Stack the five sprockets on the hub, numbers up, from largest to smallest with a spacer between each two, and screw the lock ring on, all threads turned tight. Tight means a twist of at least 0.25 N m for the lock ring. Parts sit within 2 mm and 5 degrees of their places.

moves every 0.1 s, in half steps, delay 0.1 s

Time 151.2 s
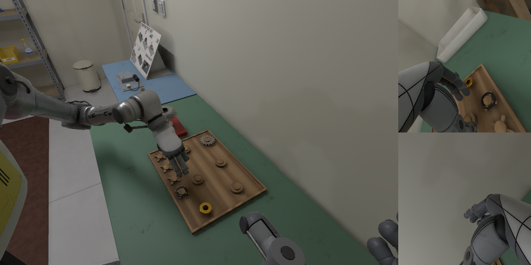C540 R524537266489503599595531509104t509490633i525612635m507613635r489613631e448537148 L479639368518598500446510584047t513481634i525417635m507418635r489457571e379619419

L515544454495502523500
L508542465496502516500e533524473
L503530478498500508500
L500514492
hold
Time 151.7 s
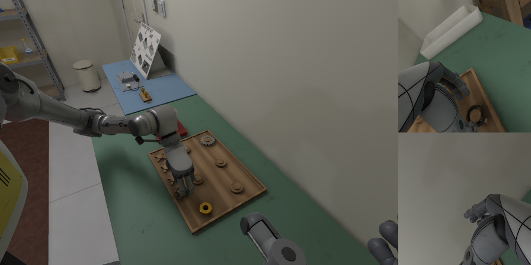C540 R524537266489503599595531510104t509490633i525612635m507613635r489613631e448537148 L481649358502600497446504584047t513481634i525417635m507418635r489457571e391624414

L498500501
hold
L500506500
L500520502
L500528502
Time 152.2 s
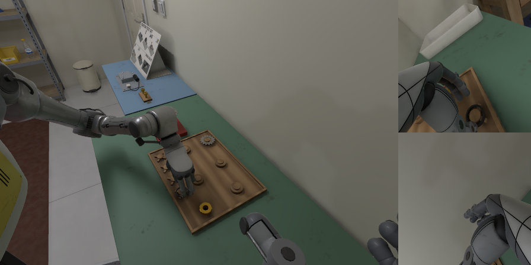C540 R524537266489503599595531510104t509490633i525612635m507613635r489613631e448537148 L481650358502600497446504584047t513481634i525417635m507418635r489457571e391624413

L498528501
L498522501
L498518501
L498512501
L498506501
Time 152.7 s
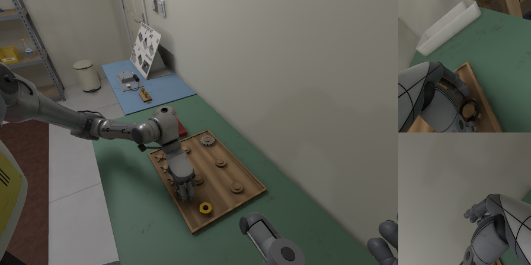C540 R524537266489503599595531510104t509490633i525612635m507613635r489613631e448537148 L481656358502600497446504584047t513481634i525417635m507418635r489457571e389625412

L498502501
hold
Lt500501501
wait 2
Lt500497500i500503500m500503500
Lt501495500i500505500m500505500
hold
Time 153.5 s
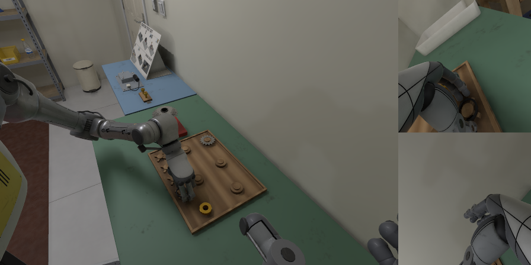C540 R524537266489503599595531510104t509490633i525612635m507613635r489613631e448537148 L481657358502600497446504584046t513480634i525418635m507418635r489457571e389626412

Lt501495500i500505500m500505500
Lt501495500i500505500m500505500
Lt500499500i500505500m500501500
Lt500497500i500501500
Lt501495499m500501499r500500498
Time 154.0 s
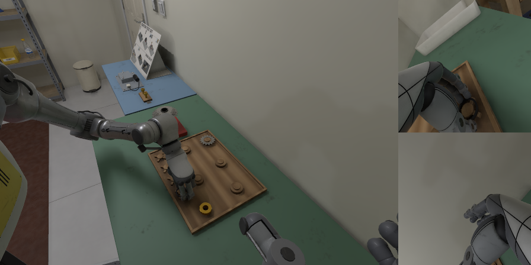C540 R524537266489503599595531510104t509490633i525612635m507613635r489613631e448537148 L481657358502600497446503584038t514479635i526425636m507424635r489457571e389626412

L498500500t501494499i500501500m500503500r500500497
L498496500r500500497
L498488500i500503499r500499497
L498482501
L498478501
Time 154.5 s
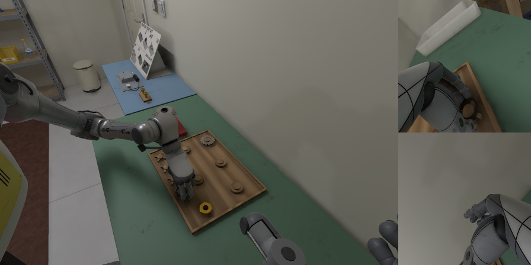C540 R524537266489503599595531510104t509490633i525612635m507613635r489613631e448537148 L481656358502600497446504584037t514478634i526424636m507424636r489456568e389625412

L498474501
L498478501
L498488501
hold
hold
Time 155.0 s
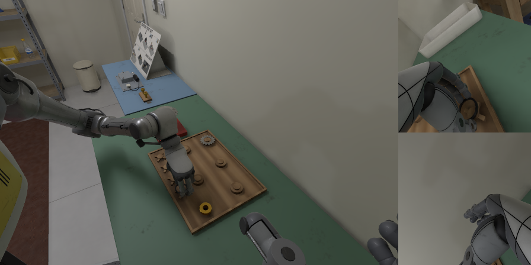C540 R524537266489503599595531510104t509490633i525612635m507613635r489613631e448537148 L481652358502600497446504584037t514478634i526424635m507424636r489456567e391624414

L498498500
L497486505
L495468513
L491450531500498498500
L486438550500494500500e488470532
L480434569500490500500e476464540
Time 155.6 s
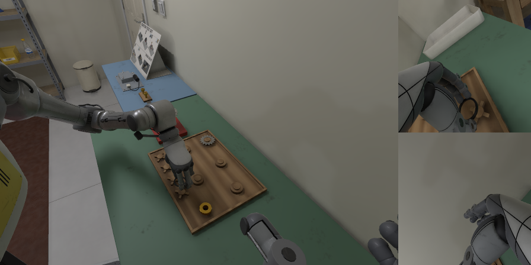C540 R524537266489503599595531510104t509490633i525612635m507613635r489613631e448537148 L480644362503600497445504583037t514478634i526424635m507424636r489456567e391621417

L476438585500488500500e463456545
L471446598500486498500e451452544
L471454604500486498500e444452538
L469462608500484498500e441454533
L470470610502482500500e443458526
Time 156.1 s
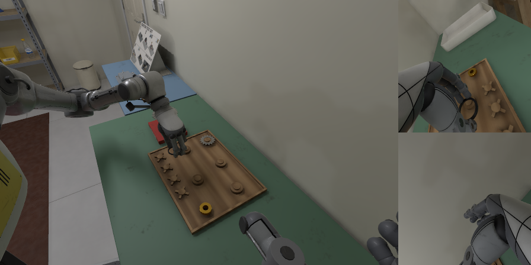C540 R524537266489503599595531510104t509490633i525612635m507613635r489613631e448537148 L474630386505600497436505576037t514478634i526424635m507424636r489456567e379610427

L470476612502482500500
L470482612502482499500
L468486612502480499500
L468490612502480500500e456478504
L470494612502480500500
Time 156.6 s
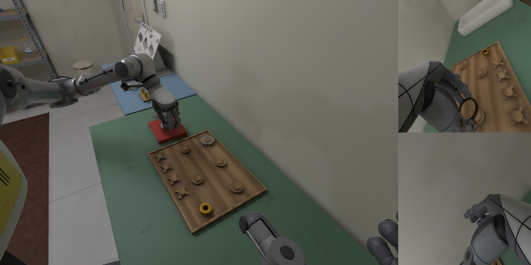C540 R524537266489503599595531510104t509490633i525612635m507613635r489613631e448537148 L467625415506600499424505564037t514478634i526424635m507424636r489456567e364600432

L470500612502482499500
L470504608504482499500
L472510600504482499500
L477518581504484501500
L482524559502488500500
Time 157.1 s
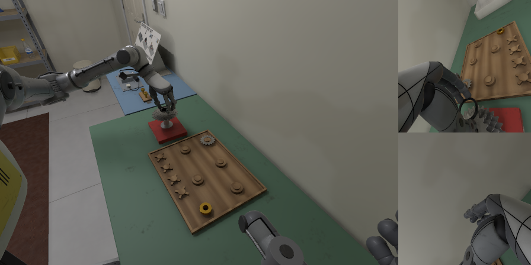C540 R524537266489503599595531509104t509490633i525612635m507613635r489613631e448537148 L460626442507600501414506551037t514478634i526424635m507424636r489456567e356596432

L487522536
L494512515
hold
hold
L499498498502498500500
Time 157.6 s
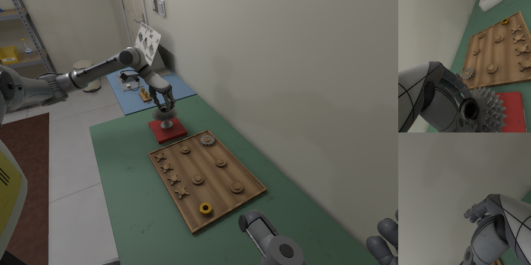C540 R524537266489503599595531509104t509490633i525612635m507613635r489613631e448537148 L458629449507600502413505548037t514478634i526424635m507424636r489456567e355597431

hold
hold
L498498500
L498500500
L498504500
L499506498
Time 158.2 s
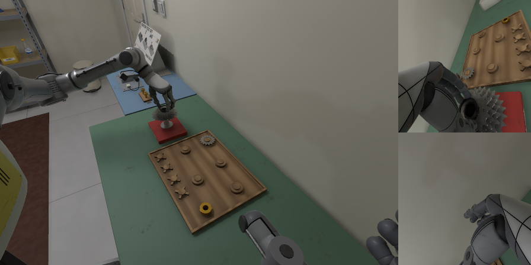C540 R524537266489503599595531509104t509490633i525612635m507613635r489613631e448537148 L458630449507600503412505547037t514478634i526424635m507424636r489456567e355597431

L499504498
hold
hold
Lt501497500i500501500m500502499
Lt500501500i500501500m500501500
Li500499500m500499500
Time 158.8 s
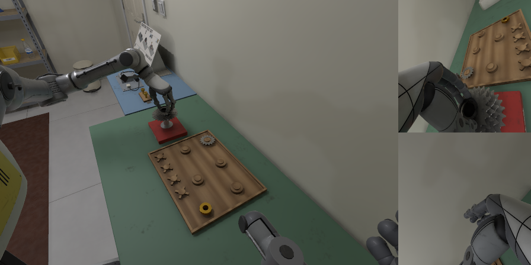C540 R524537266489503599595531509104t509490633i525612635m507613635r489613631e448537148 L458630449507600503412505547037t514478634i526424635m507424636r489456567e355597431

Lt500501500i500499500
Lt500501500i500498500m500498500
Lt500502500i500498500m500498500
Lt499505500i500495500m500495500
Lt499506500m500496500
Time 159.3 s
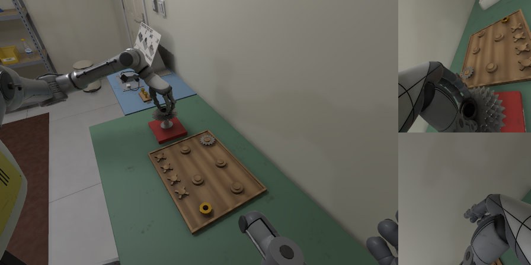C540 R524537266489503599595531509104t509490633i525612635m507613635r489613631e448537148 L458631449507600503412505547041t514479634i526422635m507421636r489456567e355597431

Lt499506500
Lt499505500i500499500
hold
L498498500t500499500i500499500m500499500r500500501
L498490500t500497500
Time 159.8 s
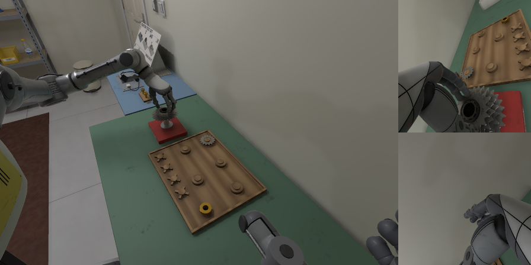C540 R524537266489503599595531509104t509490633i525612635m507613635r489613631e448537148 L458631449507600503412505547052t513486634i526418635m507418636r489456567e355597431

L498480500
L498480500t501497500r500501502
L499488498m500500499r500501503
Lt500498500
L498498500
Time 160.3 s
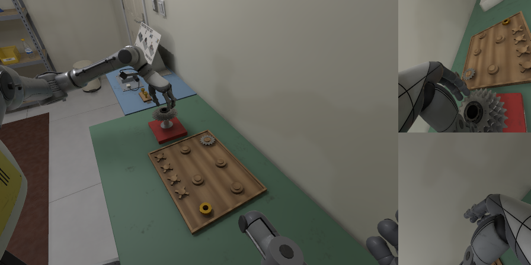C540 R524537266489503599595531509104t509490633i525612635m507613635r489613631e448537148 L458628449507600503412505547049t513483634i526418635m507417636r489457569e355596432

Lr500500501
L500496498503502497500t500503500i499496500m500496500
L506492493508502494500t499507500i499492500m500493500
L511492488515502489500t498510500i500490500m500490500
L514492485520500484500i500492500
L517494481523500481500i500496500e489534475
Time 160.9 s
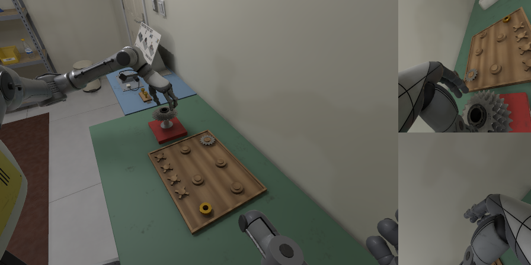C540 R524537266489503599595531509104t509490633i525612635m507613635r489613631e448537148 L460627448511599508413506549061t512488634i525410635m507410635r489457571e354597431

L521496480524502477500
L528500478526504475500
L533502475527504473500
L545504467522504474500
L563506461515504479500
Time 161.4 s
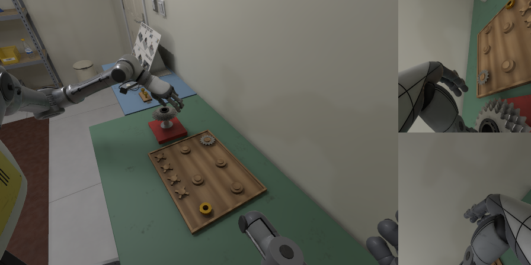C540 R524537266489503599595531510104t509490633i525612635m507613635r489613631e448537148 L469626443533590530416513553069t512492634i525406635m507406635r489457571e352607423

L578512455506506485500
L587520453498508491500e576540489
L582524458489508504500e586524502
L570522465480506516500
L557522474476504523500
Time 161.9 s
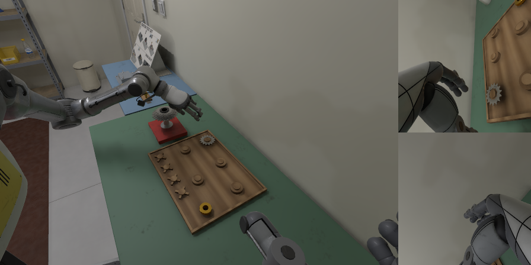C540 R524537266489503599595531509104t509490633i525612635m507613635r489613631e448537148 L489631432539588527420518557069t512492634i525406635m507406635r489457571e367617420

L546522480475504527500
L541524483477502529500
L539526484479502530500
L536530486481502528500
L532536487482502525500
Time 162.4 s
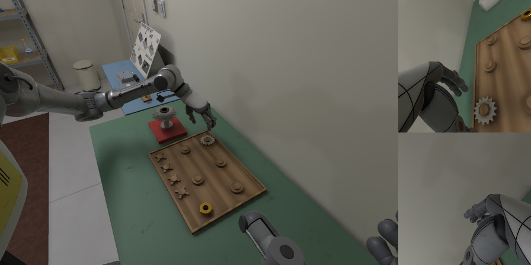C540 R524537266489503599595531509104t509490633i525612635m507613635r489613631e448537148 L500639426516598508418509556069t512492634i525406635m507406635r489457571e388612425

L526540488485500519500
L519542490491500512500
L512534494496500507500
L505516497
hold
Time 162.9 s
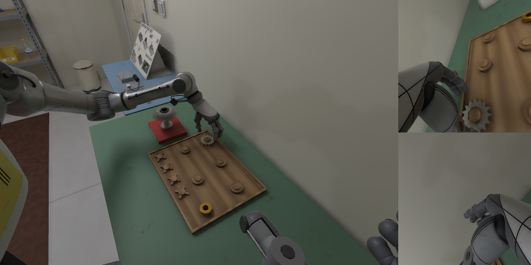C540 R524537266489503599595531509104t509490633i525612635m507613635r489613631e448537148 L506648423502600498417502556069t512492634i525406635m507406635r489457571e401611424

hold
hold
L498512501
L497526503
L498530501
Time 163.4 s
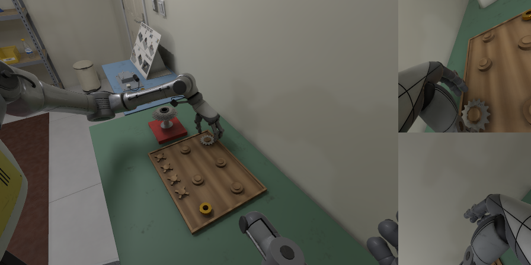C540 R524537266489503599595531509104t509490633i525612635m507613635r489613631e448537148 L506649423502600499417502556069t512492634i525406635m507406635r489457571e401612424

L498526500
L498520500
L498514501
L498506500
L498502500
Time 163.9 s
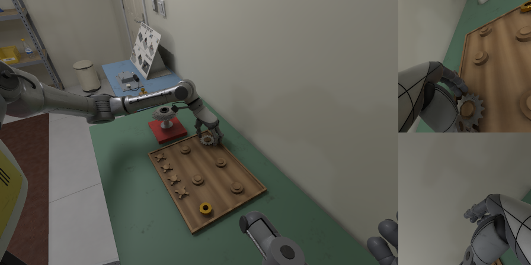C540 R524537266489503599595531509104t509490633i525612635m507613635r489613631e448537148 L506656424502600499417502556069t512492634i525406635m507406635r489457571e401614422

L498500500
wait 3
Lt500498500i500503500m500503500
Lt501496500i500505500m500505500
hold
Lt501497500i500505500m500505500
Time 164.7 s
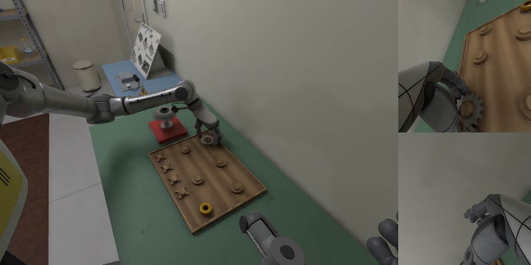C540 R524537266489503599595531510104t509490633i525612635m507613635r489613631e448537148 L506657424502600499417502556065t512490634i525409635m507409635r489457571e401614422

Lt501497500i500505500m500505500
Lt501497500i500505500m500505500
Lt500499500i500501500m500501500
Lt500496500r500500498
L498496500r500500497
L498492500i500501500m500501500
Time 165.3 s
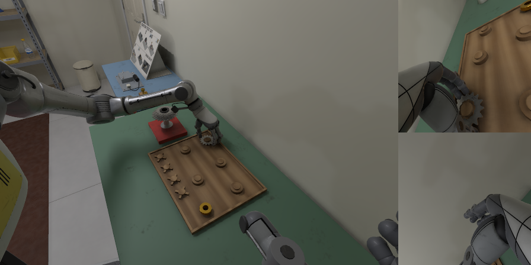C540 R524537266489503599595531510104t509490633i525612635m507613635r489613631e448537148 L506657424502600499417502556059t512489634i526413636m507413635r489457570e401614422

L498488500i500502500m500502500r500499497
L498482500
L498476500
L498472501
L498478501e506498499
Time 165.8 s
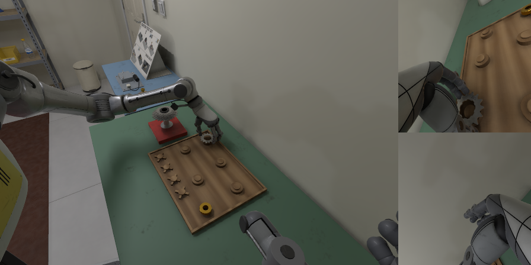C540 R524537266489503599595531510104t509490633i525612635m507613635r489613631e448537148 L506653423502600499417502556059t512488634i526413636m507413636r489456567e401613423

L498488500
L499496498
hold
hold
L493478503
L486454507500504500500
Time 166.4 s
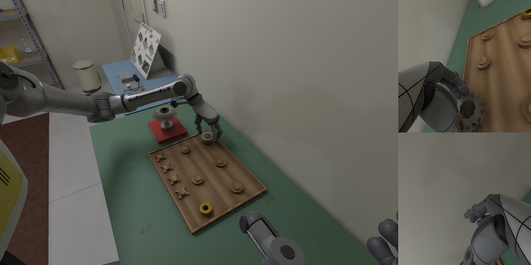C540 R524537266489503599595531510104t509490633i525612635m507613635r489613631e448537148 L506651424502600499417502556059t512488634i526413636m507413636r489456567e401613423

L472434514500510500500
L458428521500518500500
L444428530500528500500
L435434534500536500500
L430448535500538502500
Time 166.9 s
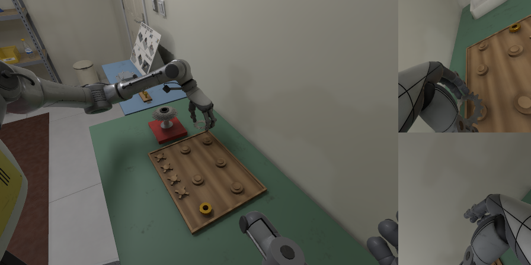C540 R524537266489503599595531510104t509490633i525612635m507613635r489613631e448537148 L498636428503600499425502566059t512488634i526413636m507413636r489456567e396605430

L430460535500540502500
L432470535498540501500
L432478535498540501500
L435484534500540502500
L435490534500540502500
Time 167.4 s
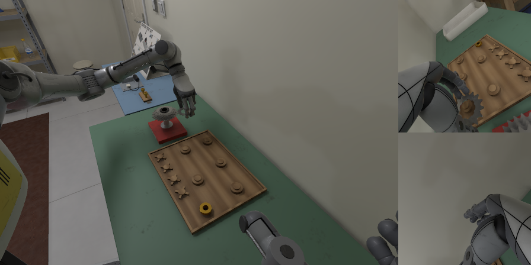C540 R524537266489503599595531510104t509490633i525612635m507613635r489613631e448537148 L481626437502600498452503588059t512488634i526413636m507413636r489456567e389595437

L435494534500540502500e485460519
L437500532500540502500e480446524
L441506531501538502500e482440525
L447512526500534502500e485448519
L458518521500526500500e491464512
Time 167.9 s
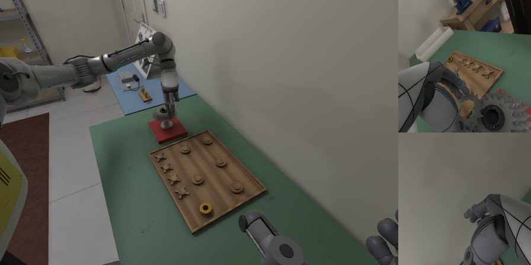C540 R524537266489503599595531510104t509490633i525612635m507613635r489613631e448537148 L465625446502600498485502599059t512488634i526413636m507413636r489456567e384583442

L470524515500518500500e497484505
L482516506500510500500
hold
hold
hold
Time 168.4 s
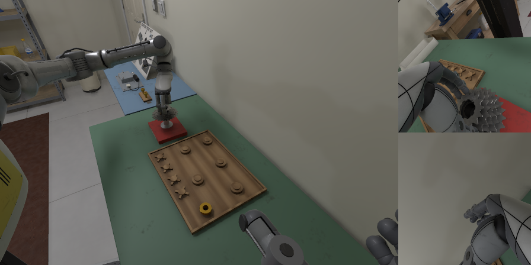C540 R524537266489503599595531509104t509490633i525612635m507613635r489613631e448537148 L458630449501600498500502600059t512488634i526413636m507413636r489456567e381579444

L498502500501500502500
L498506500
hold
L499500498
hold
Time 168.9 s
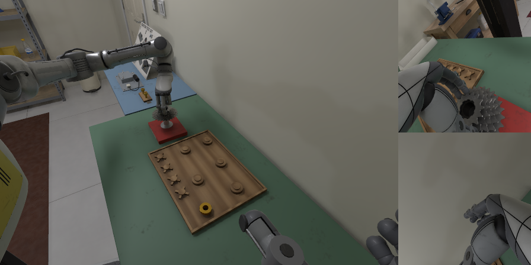C540 R524537266489503599595531509104t509490633i525612635m507613635r489613631e448537148 L458631449500600498499502600059t512488634i526413636m507413636r489456567e382579444

hold
Lt501498500i500501500m500501500
Lt500501500i500501500m500501500
Li500499500m500499500
Lt500501500
Lt500501500i500498500m500498500
Li500498500m500498500
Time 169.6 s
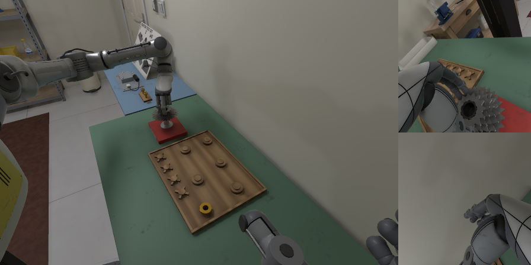C540 R524537266489503599595531509104t509490633i525612635m507613635r489613631e448537148 L458631449500600498499502600061t512490634i526413636m507412636r489456567e382579444

Lt499504500i500494500m500494500r500501502
Lt500503500r500501503
Lt500501500r500501504
hold
hold
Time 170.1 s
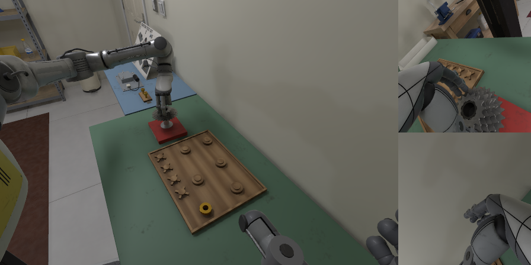C540 R524537266489503599595531509104t509490633i525612635m507613635r489613631e448537148 L458631449500600498499502600070t512492634i526407636m507406636r489457570e382579444

L498496500
L498490500
L499482498e501482504
L499480498e501478506
hold
hold
